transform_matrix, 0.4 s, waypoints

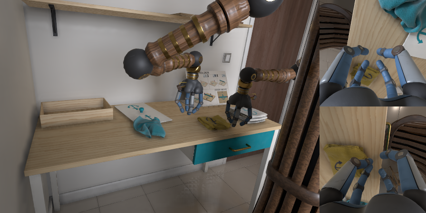R 374 -76 68, 10 -1 -99, -70 71 -8, 35, tips 0 -12 179, 42 0 179, 0 42 179, -13 0 179. L 466 196 130, 0 1 -100, 39 92 1, 40, tips 0 30 179, 30 0 179, 0 -30 179, -30 0 179. Base. Camera -416 814 498, 85 -42 -32, -42 -90 7
right matrix: -0.710 -0.696 0.103 0.374 -0.700 0.714 -0.006 -0.076 -0.070 -0.076 -0.995 0.068; gripper: 0.035; thumb: 0.000 -0.012 0.179; index: 0.042 0.000 0.179; middle: 0.000 0.042 0.179; ring: -0.013 0.000 0.179
left matrix: -0.920 0.392 0.000 0.466 0.392 0.920 0.008 0.196 0.003 0.007 -1.000 0.130; gripper: 0.040; thumb: 0.000 0.030 0.179; index: 0.030 0.000 0.179; middle: 0.000 -0.030 0.179; ring: -0.030 0.000 0.179
base: 0.000 0.000 0.000

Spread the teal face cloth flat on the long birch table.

right matrix: -0.714 -0.701 0.004 0.421 -0.701 0.714 0.000 -0.077 -0.003 -0.002 -1.000 0.139; ring: -0.012 0.000 0.179
left gripper: 0.039; middle: 0.000 -0.029 0.179
